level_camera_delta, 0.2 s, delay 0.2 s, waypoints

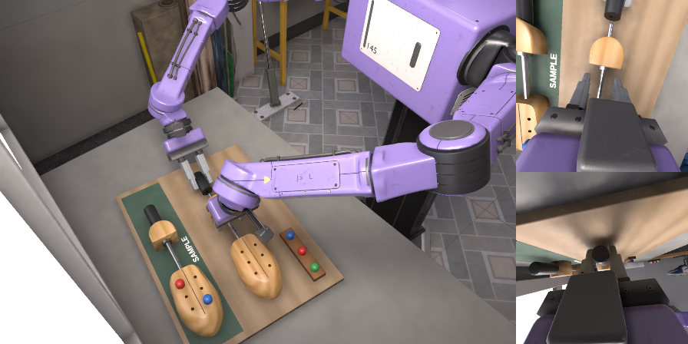R -154 757 625, 36 71 -61, 86 0 52, 28. L -80 737 502, -17 94 29, 86 0 51, 42. Base. Camera 792, -2 76 65, 100 2 0

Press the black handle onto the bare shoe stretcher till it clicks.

R500500500500500500472 L497519506500500500500 B500500500
